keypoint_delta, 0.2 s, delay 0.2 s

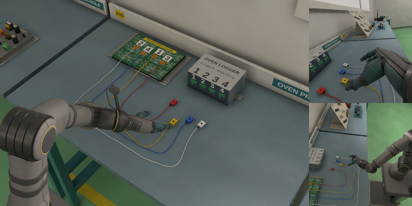R -33 881 715, 53 57 62, 76 0 -65, 50, tips 13 -4 105, 13 81 105, 5 37 62. Base. Camera 965, -4 75 66, 100 5 0

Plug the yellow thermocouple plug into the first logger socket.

R514541521523500481480500517t500521500i500480500m500499500
